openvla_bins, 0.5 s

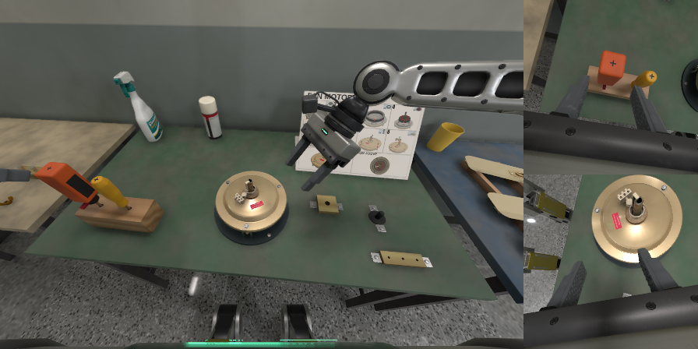R 85 -4 399, -50 70 52, -35 -71 62, 70. L -456 -1 306, 7 5 100, 99 9 -7, 56. Base. Head 0 49. Camera 495, 0 -66 -75

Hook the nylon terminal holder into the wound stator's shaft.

done
